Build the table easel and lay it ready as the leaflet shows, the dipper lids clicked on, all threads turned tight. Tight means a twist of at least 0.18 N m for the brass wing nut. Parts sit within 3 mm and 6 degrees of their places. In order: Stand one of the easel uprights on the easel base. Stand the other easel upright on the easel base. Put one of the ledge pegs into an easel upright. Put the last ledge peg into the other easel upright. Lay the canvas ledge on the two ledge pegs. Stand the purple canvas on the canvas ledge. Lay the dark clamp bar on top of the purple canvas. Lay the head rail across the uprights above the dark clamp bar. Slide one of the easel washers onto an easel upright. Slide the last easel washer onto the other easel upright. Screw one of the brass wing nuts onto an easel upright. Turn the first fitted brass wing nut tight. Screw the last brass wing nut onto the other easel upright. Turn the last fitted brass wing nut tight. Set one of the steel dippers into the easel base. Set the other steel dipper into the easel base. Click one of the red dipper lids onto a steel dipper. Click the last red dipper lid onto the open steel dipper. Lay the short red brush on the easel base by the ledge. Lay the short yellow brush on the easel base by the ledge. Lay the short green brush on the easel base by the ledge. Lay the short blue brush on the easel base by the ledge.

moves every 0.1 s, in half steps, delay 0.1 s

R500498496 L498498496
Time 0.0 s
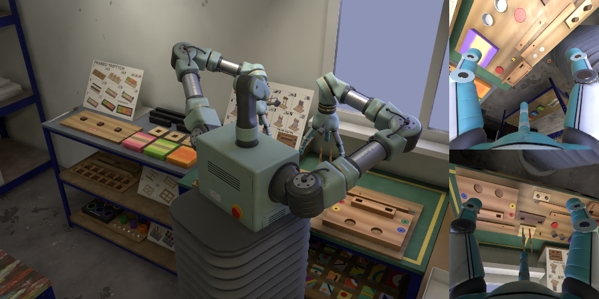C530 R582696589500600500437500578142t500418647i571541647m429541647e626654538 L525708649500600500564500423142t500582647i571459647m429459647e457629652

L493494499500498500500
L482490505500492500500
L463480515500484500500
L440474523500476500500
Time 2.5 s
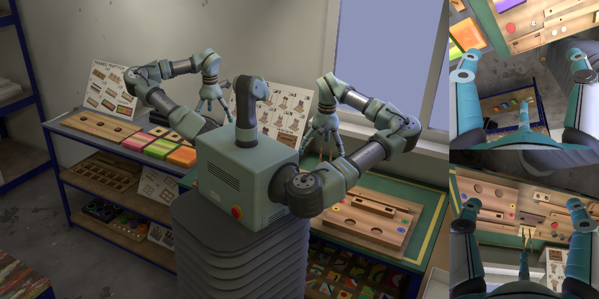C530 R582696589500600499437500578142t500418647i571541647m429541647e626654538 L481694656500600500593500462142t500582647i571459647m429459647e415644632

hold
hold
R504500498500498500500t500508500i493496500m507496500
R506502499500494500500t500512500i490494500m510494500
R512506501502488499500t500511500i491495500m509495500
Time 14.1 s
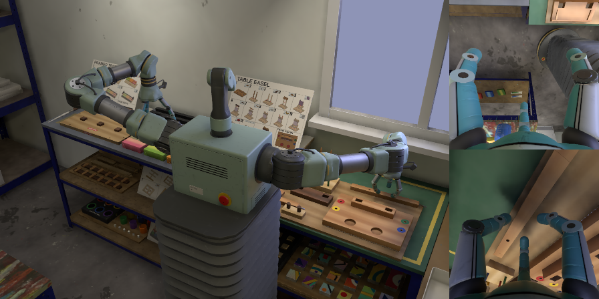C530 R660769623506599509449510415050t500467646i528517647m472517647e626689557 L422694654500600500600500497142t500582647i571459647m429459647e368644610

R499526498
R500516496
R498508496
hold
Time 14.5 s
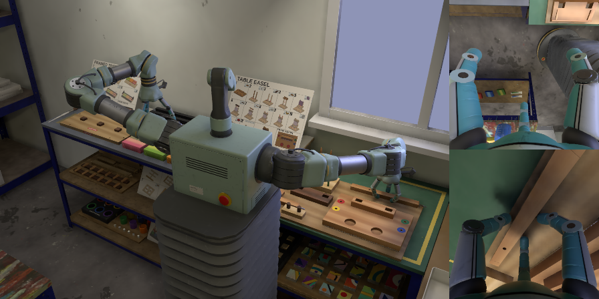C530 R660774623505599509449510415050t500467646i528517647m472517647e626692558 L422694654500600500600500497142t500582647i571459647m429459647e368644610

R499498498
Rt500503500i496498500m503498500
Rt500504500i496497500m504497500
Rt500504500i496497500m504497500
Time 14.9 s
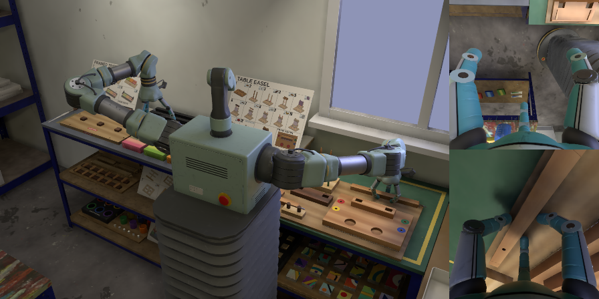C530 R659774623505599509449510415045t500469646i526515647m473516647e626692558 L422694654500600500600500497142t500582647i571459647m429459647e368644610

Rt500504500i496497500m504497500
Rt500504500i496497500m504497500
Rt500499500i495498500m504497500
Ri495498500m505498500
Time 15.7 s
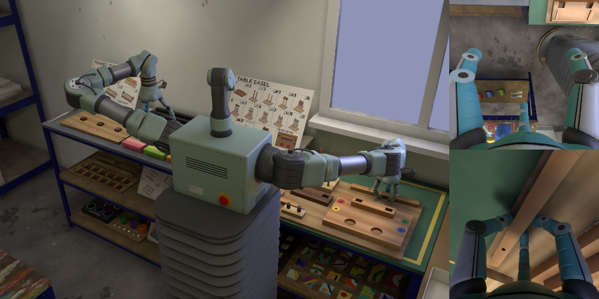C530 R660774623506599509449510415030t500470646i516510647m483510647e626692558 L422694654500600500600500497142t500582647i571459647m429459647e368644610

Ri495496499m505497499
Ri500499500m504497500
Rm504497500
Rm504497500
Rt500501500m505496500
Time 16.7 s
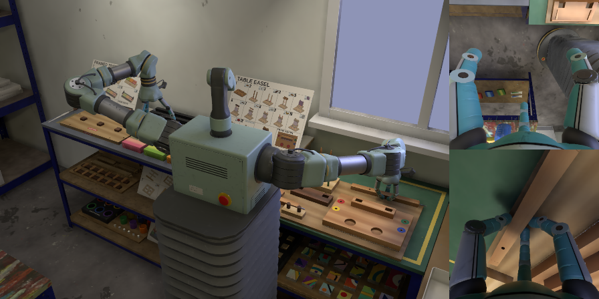C530 R659774623505599509449510415024t500468647i515509647m491507649e626692558 L421694654500600500600500497142t500582647i571459647m429459647e368644610

Rt500514495i484491491m516489487
Rt500519493i481489488m519486484
R501494497t500519493m514487488
R500490496m515487487
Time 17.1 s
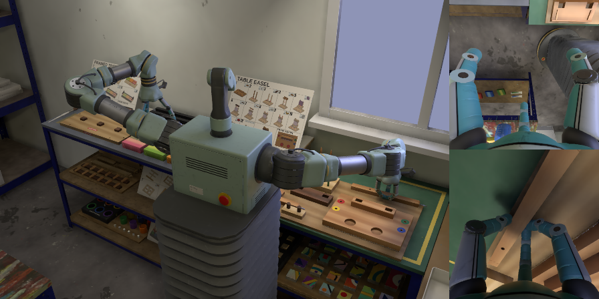C530 R660774623506599509449510415016t500469647i508506644m497506645e626692558 L422694654500600500600500497142t500582647i571459647m429459647e368644610

R499478498
R499464498t500518493
R499452498
R498444496
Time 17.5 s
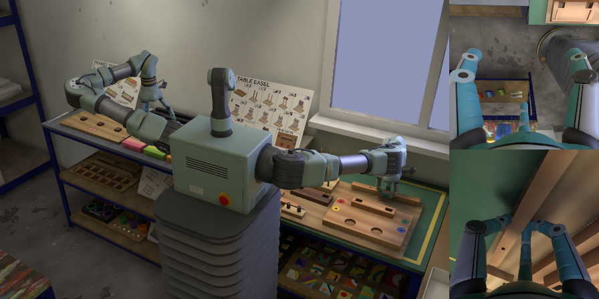C530 R660770623506599509449510415016t500470647i508507644m497506645e626689557 L422694654500600500600500497142t500582647i571459647m429459647e368644610

R498450496
R499460498
R499476498
hold
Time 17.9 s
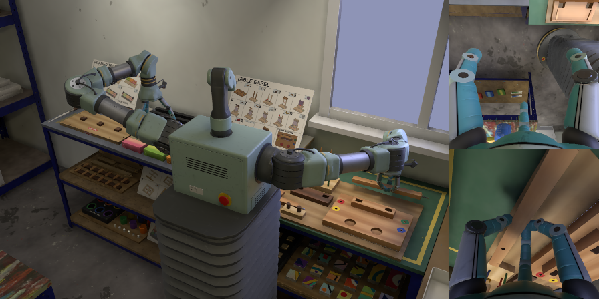C530 R660763623506599509449510415016t500470647i508507644m497506645e627685556 L422693654500600500600500497142t500582647i571459647m429459647e368644610

hold
hold
R498496496
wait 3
R498496496504494500500
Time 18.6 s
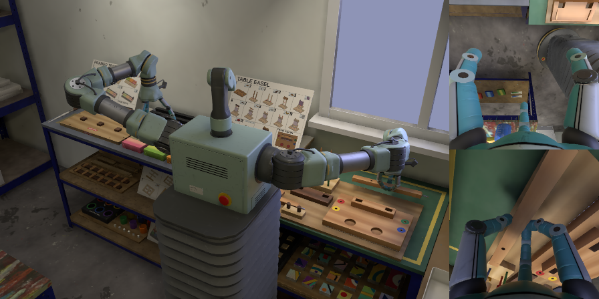C530 R659763623506599509449510415016t500470647i508507644m497506645e628685556 L422694654500600500600500497142t500582647i571459647m429459647e368644610

R494496494509488500500
R488494490515478499500
R482494487520468499500
R477490483529458498500
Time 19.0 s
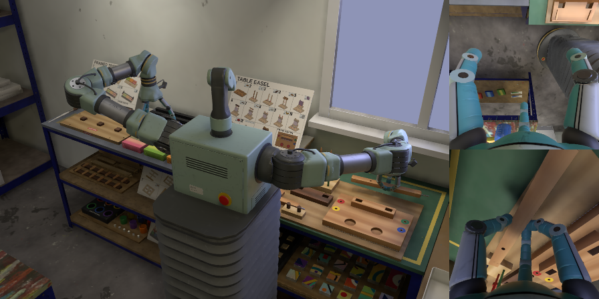C530 R658763622505599516458516411016t500470647i508507644m497506645e629685550 L422694654500600500600500497142t500582647i571459647m429459647e368644610

R475486482537450496500
R474478480544446493500
R471472479548446488500
R473464478552450486500
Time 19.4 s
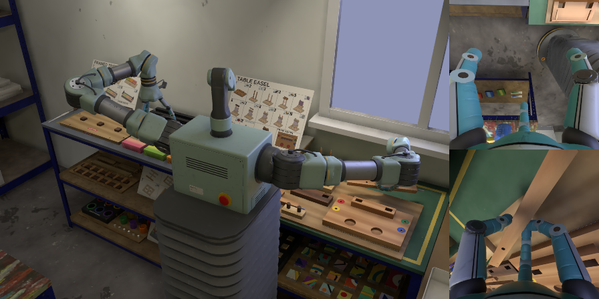C530 R654760620501593538486537408016t500470646i508507644m497507645e632687533 L422693654500600500600500497142t500582647i571459647m429459647e368644610

R477456478554456483500
R483446477558462476500
R490438473559470471500
R501432468559478466500
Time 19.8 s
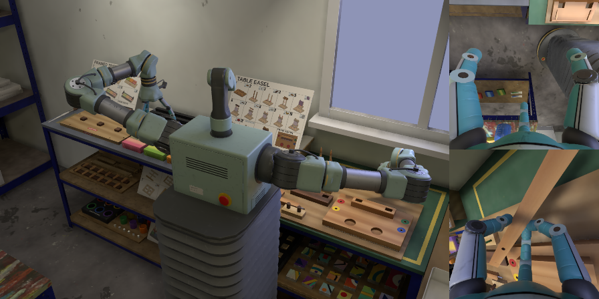C530 R651752618500577564512564424016t500470646i508507644m497507645e632688514 L422693654500600500600500497142t500582647i571459647m429459647e368644610

R513426461556484461500
R524422456555492455500
R530422455550498453500
R523436463538500462500
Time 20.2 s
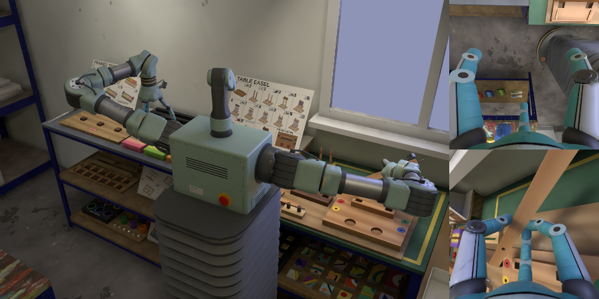C530 R655740612511553584534578447016t500470646i508507644m497507645e629686498 L422693654500600500600500497142t500582647i571459647m429459647e368644610

R514454475526500473500
R506470486516500483500
R503478489511502487500e493504483 Le503500505
R503480489510502488500e493510483 Le503500505
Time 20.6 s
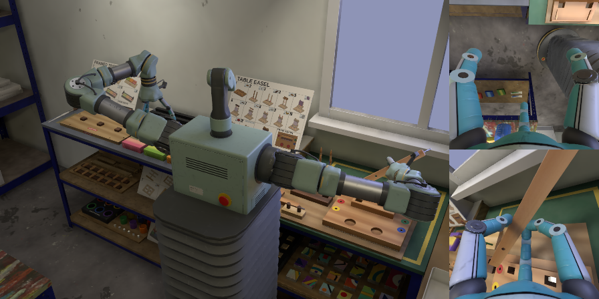C530 R657734608517540590545578457016t500470646i508507644m497507645e627684493 L422693654500600500600500497142t500582647i571459647m429459647e368644610

R502482487510502488500e490518481 Le502500504
R502480487510502488500e490520481 Le499500503
R502480487510502488500e489524479 Le504502503
R502478487510502488500e488526481 Le500502504
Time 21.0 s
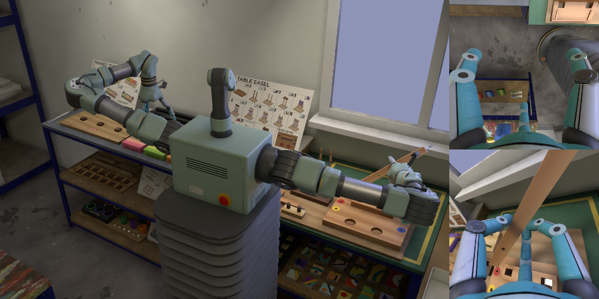C530 R658731607519534592550577461016t500470646i508507644m497507645e626687490 L422694654500600500600500497142t500582647i571459647m429459647e368645610

R504478486510504488500e489528479
R503476485510504485500e484534474
R504472478513504482500e480538470
R502468474513504477500e474542464
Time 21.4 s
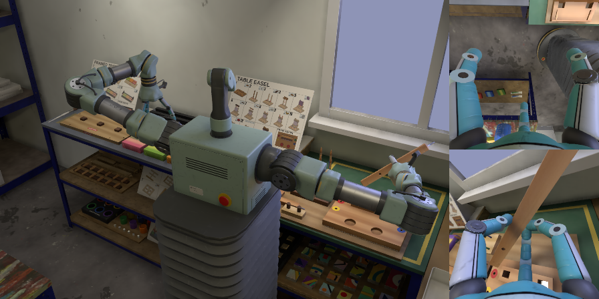C530 R659728605522529593554576464016t500470646i508507644m497507645e623691486 L422693654500600500600500497142t500582647i571459647m429459647e368645610

R504464469516504474500e470548461
R505462466516504474500e469546462
R503462458515502469500e463548461
R499462442514504459500
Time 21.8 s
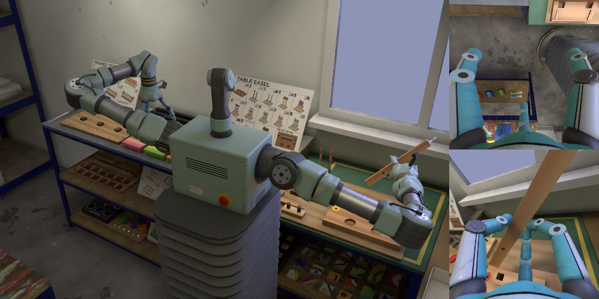C530 R659722600527517595564570469016t500470646i508507644m497507645e618698480 L422693654500600500600500497142t500582647i571459647m429459647e368645610

R491470423510506445500
R484482414503508437500
R477498417494510433500
R473512435489512431500
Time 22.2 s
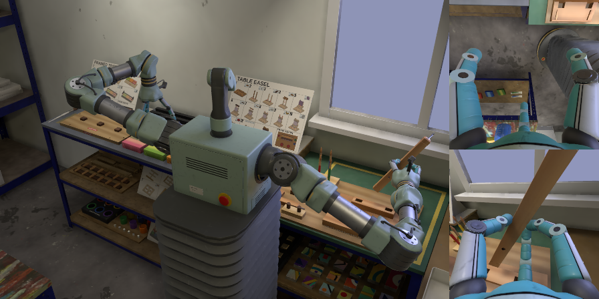C530 R657719588534506594582547468016t500470646i508507644m497507645e607709470 L422693654500600500600500497142t500582647i571459647m429459647e368645610

R469522458485512433500
R470524482484512440500e438582494
R473520496485510451500e450576508
R479516507490506464500e465562514
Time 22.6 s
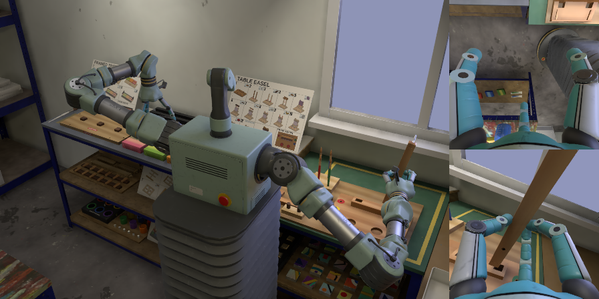C530 R653723583541501591590513459016t500470646i508507644m497507645e596721467 L422693654500600500600500497142t500582647i571459647m429459647e368645610

R484510508492504477500
R491506505495502487500
hold
hold
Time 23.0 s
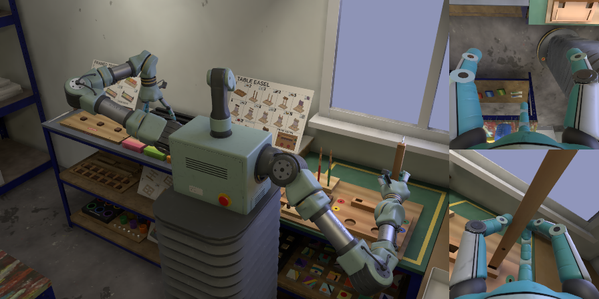C530 R651725584543500590590502457016t500470646i508507644m497507645e593727469 L422693654500600500600500497142t500582647i571459647m429459647e368645610

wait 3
R499496498
hold
hold
R499498498
R499502498
R499506498
R499510498503500501500
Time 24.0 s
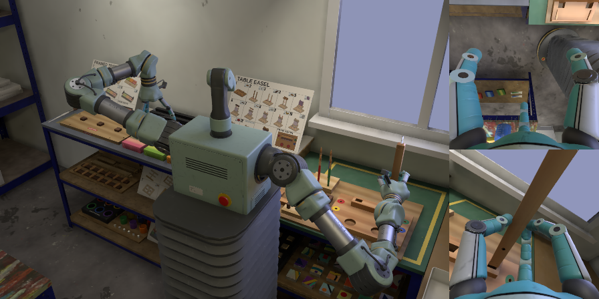C530 R651725584543500590590502457016t500470646i508507644m497507645e593727469 L422693654500600500600500497142t500582647i571459647m429459647e368645610

R498510496
R500510496
R500508496
R499508498
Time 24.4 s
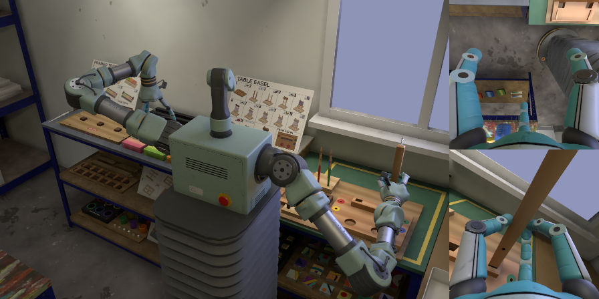C530 R651727584543499590590503457016t500470646i508507644m497507645e592728469 L422693654500600500600500497142t500582647i571459647m429459647e368645610

R499508498
R499508498
R499508498
R499510498
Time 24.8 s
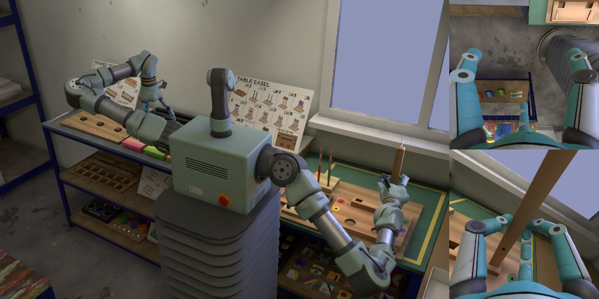C530 R651729584543499590590503457016t500470646i508507644m497507645e592729469 L422693654500600500600500497142t500582647i571459647m429459647e368645610

R499510498
R499498498500500500500
hold
hold
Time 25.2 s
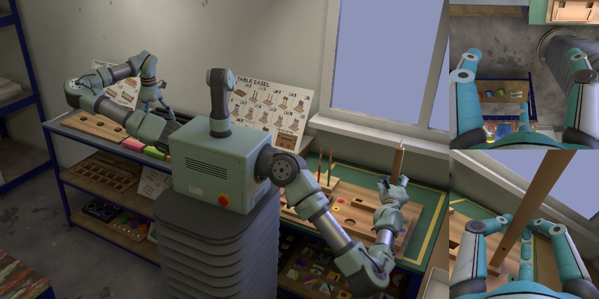C530 R651729584543498590590503457016t500470646i509507644m498507645e592729469 L421694654500600500600500497142t500582647i571459647m429459647e368645610

hold
hold
hold
R499494498
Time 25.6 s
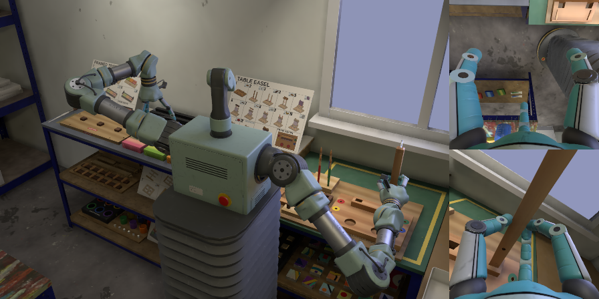C530 R651729584543499590590503457016t500470646i508507644m498507645e592729469 L422694654500600500600500497142t500582647i571459647m429459647e368645610

R499492498
R499490498
R499488498
hold
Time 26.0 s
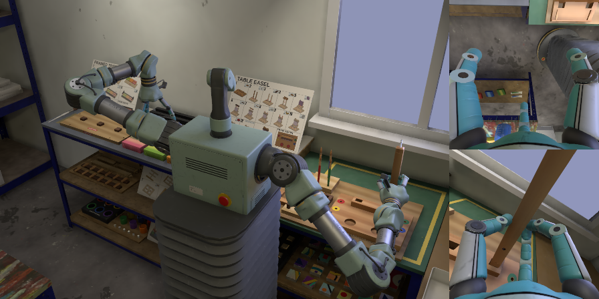C530 R651728584543499590590503457016t500470646i508507644m498507645e592729469 L422693654500600500600500497142t500582647i571459647m429459647e368645610

hold
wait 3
R501498497
R503498496499502503500
R503500496
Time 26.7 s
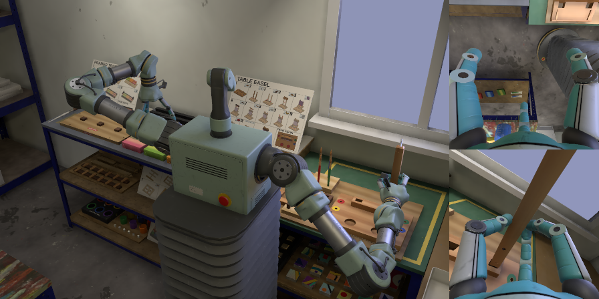C530 R651728584543499590590503457016t500470646i508507644m498507645e592728469 L422693654500600500600500497142t500582647i571459647m429459647e368645610

R501502497
R501504497501502502500
R499508498
R499510498
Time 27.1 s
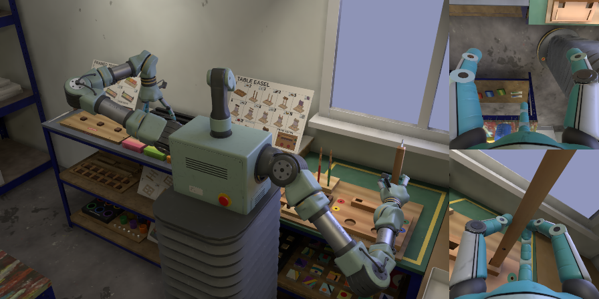C530 R652729584544500590590504456016t500470646i508507644m498507645e592729469 L422693654500600500600500497142t500582647i571459647m429459647e368645610

R499510498
R499510498
R499498498
hold
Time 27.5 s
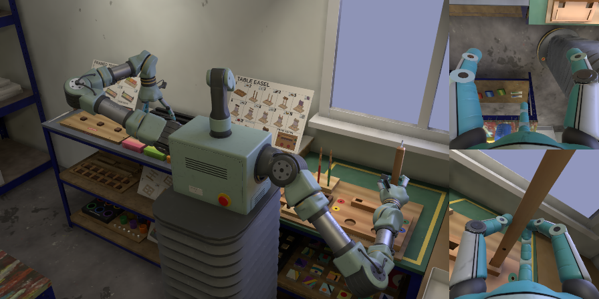C530 R651729584544499590590504456016t500470646i509506644m498507645e591730470 L421694654500600500600500497142t500582647i571459647m429459647e368645610

R501496497
hold
hold
hold
R499494498
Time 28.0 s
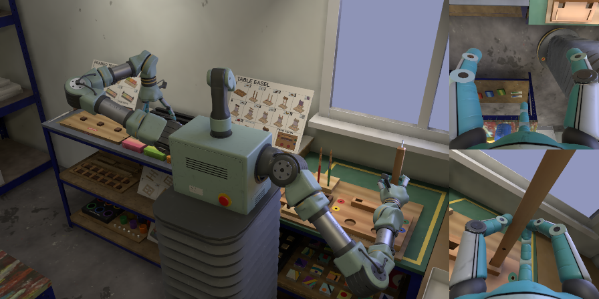C530 R652729584544500590590504456016t500470646i508507644m498507645e591730470 L422694654500600500600500497142t500582647i571459647m429459647e368645610

R499492498
R499490498
R499490498
hold
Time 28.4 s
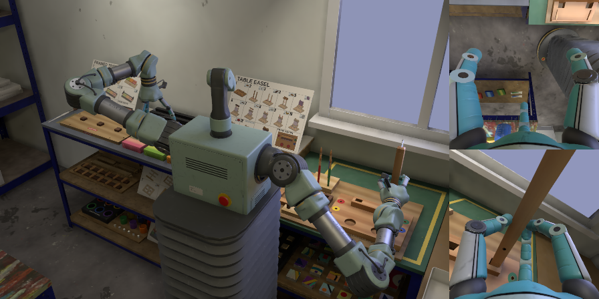C530 R652728584544500590590504456016t500470646i508506644m498507645e592729469 L422693654500600500600500497142t500582647i571459647m429459647e368645610

hold
hold
R499496498
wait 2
R497496499
R496496500
R494498501
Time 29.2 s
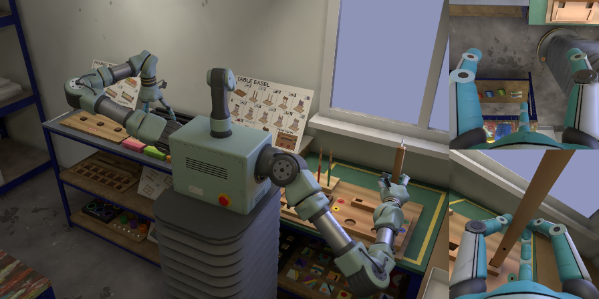C530 R651728584544500590590504456016t500470646i508506644m498507645e592729469 L422693654500600500600500497142t500582647i571459647m429459647e368645610

R496502500
R497506499e492514506
R499508498e491514505
R499510498e491512505
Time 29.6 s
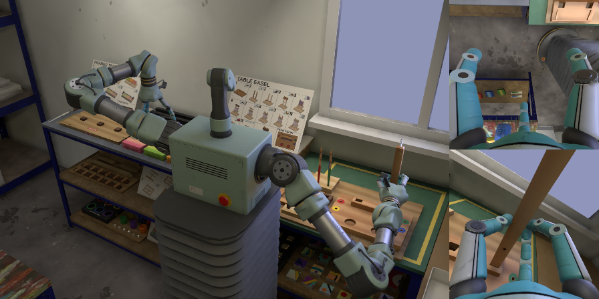C530 R651728584544500590590504456016t500470646i508506644m498507645e590731470 L422694654500600500600500497142t500582647i571459647m429459647e368645610

R499510498
R499508498
R499506498501500502500
hold
